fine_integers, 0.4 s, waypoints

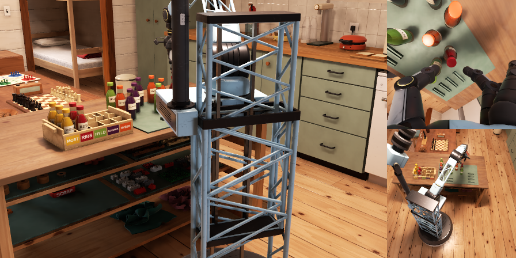R 899 -27 1008, 7 -3 -100, 93 -36 7, 54, tips 0 -40 176, 30 124 157, 0 38 178, -30 122 159. Base. Camera -1354 562 1464, 90 -28 -33, -30 -96 0
89919,-2678,100817,25403,17406,633,5445,0,-3979,17607,3034,12450,15697,0,3796,17795,-3034,12195,15949,0,0,0

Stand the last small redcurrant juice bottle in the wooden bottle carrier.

89967,-2597,100106,25366,17369,656,5264,0,-3780,17607,3034,12456,15689,0,3595,17795,-3034,12562,15590,12,4,-3
